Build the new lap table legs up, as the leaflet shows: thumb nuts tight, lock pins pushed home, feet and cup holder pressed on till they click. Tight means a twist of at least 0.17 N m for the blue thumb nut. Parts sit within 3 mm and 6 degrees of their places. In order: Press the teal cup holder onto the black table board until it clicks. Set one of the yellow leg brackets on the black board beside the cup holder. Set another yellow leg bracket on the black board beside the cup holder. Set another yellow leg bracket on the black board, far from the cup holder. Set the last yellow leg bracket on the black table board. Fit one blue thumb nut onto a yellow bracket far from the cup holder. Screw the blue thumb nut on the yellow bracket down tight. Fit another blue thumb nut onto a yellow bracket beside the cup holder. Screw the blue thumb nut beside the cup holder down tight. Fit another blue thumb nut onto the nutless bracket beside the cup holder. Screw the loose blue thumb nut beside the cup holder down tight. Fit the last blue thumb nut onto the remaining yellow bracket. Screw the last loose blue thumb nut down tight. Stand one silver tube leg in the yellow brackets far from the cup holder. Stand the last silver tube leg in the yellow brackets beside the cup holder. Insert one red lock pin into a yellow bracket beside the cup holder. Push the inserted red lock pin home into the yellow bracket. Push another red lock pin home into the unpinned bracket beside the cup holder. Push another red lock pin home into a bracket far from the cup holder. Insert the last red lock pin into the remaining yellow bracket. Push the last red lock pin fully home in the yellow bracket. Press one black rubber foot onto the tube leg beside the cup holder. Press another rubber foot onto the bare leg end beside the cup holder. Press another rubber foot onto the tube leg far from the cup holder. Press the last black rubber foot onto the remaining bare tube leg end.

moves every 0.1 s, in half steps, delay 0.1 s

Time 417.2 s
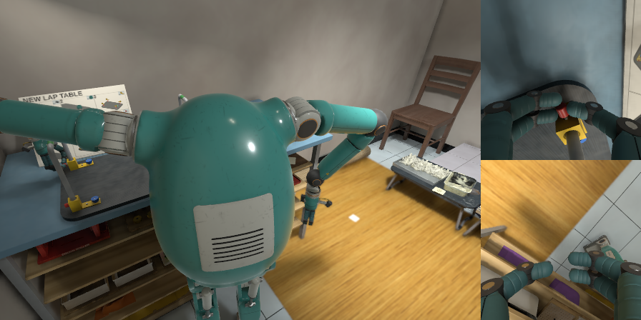C533 R575715461501600498469499405018t500482630i512517631m488517631e613592456 L317642471519597512490489599008t500516630i512492630m488489631e344560405

Lt500502499
Li500494501
Lt500499500m500499500
hold
L494500496i500499500
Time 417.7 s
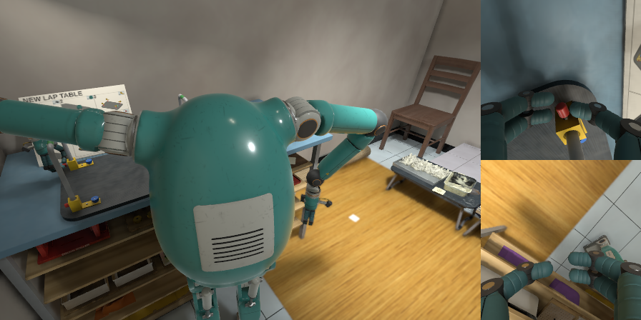C533 R575715461501600498469499405018t500482630i512517631m488517631e613592456 L317642471519597512490490599018t500519629i512484631m488483631e344560405

L481500489502500499500
L481504480501500497500
L496506475
L507506479
L513506487
